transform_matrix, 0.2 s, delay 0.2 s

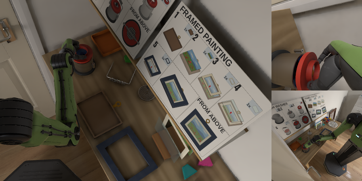R 565 -298 128, 35 -60 -72, 86 51 0, 33, tips 15 13 125, 14 80 125, 7 44 64, -10 42 57. Base. Camera -236 -430 1257, 46 -9 -88, -7 -100 6
matrix: -0.363 0.863 0.352 0.565 0.619 0.505 -0.602 -0.298 -0.697 -0.001 -0.717 0.128; gripper: 0.033; thumb: 0.015 0.013 0.125; index: 0.014 0.080 0.125; middle: 0.007 0.044 0.064; ring: -0.010 0.042 0.057
base: 0.000 0.000 0.000

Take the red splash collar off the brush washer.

matrix: -0.401 0.829 0.390 0.578 0.595 0.559 -0.578 -0.259 -0.697 0.001 -0.717 0.160; gripper: 0.018; thumb: 0.017 0.037 0.120; index: 0.017 0.055 0.120; middle: 0.007 0.045 0.063; ring: -0.010 0.043 0.056
